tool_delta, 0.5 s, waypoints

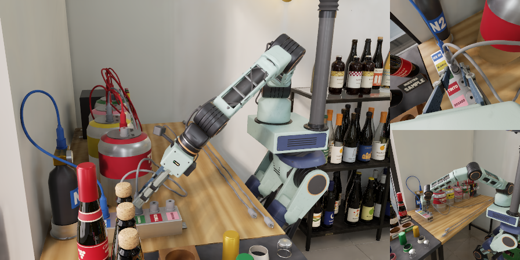R -138 456 891, -64 77 4, 6 0 100, 31. Base. Camera 551, 0 29 96, 100 0 0

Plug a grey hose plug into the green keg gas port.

R454527391498488482500 B500500500
